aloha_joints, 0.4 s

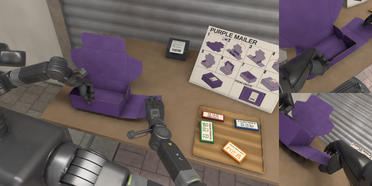R joints 13 72 -34 124 -10 -19 74, 470 -239 851, 55 26 -79, 72 34 61, 51, tips 15 14 125, 21 79 125, 4 79 126, -12 80 121, -27 82 109. L joints 63 31 -62 117 55 -89 78, 416 23 865, -31 -31 -90, -95 6 30, 0, tips 16 -40 124, 22 -52 125, 5 -52 125, -12 -51 121, -28 -50 110. Torso joints 237. Base. Camera -135 -420 1651, 64 23 -74, 35 -94 1
[1.100, 0.543, -1.075, 2.049, 0.961, -1.549, 1.367, 0.00, 0.016, -0.040, 0.124, 0.022, -0.052, 0.125, 0.005, -0.052, 0.125, -0.012, -0.051, 0.121, -0.028, -0.050, 0.110, 0.232, 1.253, -0.599, 2.171, -0.166, -0.329, 1.294, 0.53, 0.015, 0.014, 0.125, 0.021, 0.079, 0.125, 0.004, 0.079, 0.126, -0.012, 0.080, 0.121, -0.027, 0.082, 0.109, 0.237, 0.000, 0.000, 0.000]

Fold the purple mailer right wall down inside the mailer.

[1.033, 0.586, -1.165, 2.157, 0.739, -1.468, 1.419, 0.00, 0.019, -0.076, 0.104, 0.019, -0.028, 0.112, 0.005, -0.047, 0.122, -0.012, -0.046, 0.118, -0.028, -0.050, 0.110, 0.432, 1.330, -0.748, 2.199, 0.007, -0.245, 1.198, 0.52, 0.014, 0.015, 0.124, 0.021, 0.079, 0.125, 0.004, 0.079, 0.126, -0.013, 0.080, 0.121, -0.028, 0.081, 0.109, 0.237, 0.000, 0.000, 0.000]
